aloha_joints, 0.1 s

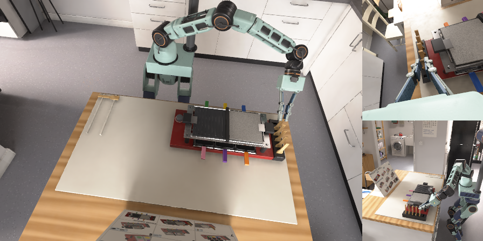R joints -66 52 14 59 -60 68 97, 419 612 135, 71 -1 -70, 0 -100 1, 13. Torso joints 353. Base. Camera 1040 194 892, -57 -4 -82, -13 99 4
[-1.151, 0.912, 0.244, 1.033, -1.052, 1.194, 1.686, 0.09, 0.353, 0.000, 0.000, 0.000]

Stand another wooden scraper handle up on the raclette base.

[-1.151, 0.911, 0.243, 1.037, -1.053, 1.192, 1.689, 0.17, 0.352, 0.000, 0.000, 0.000]
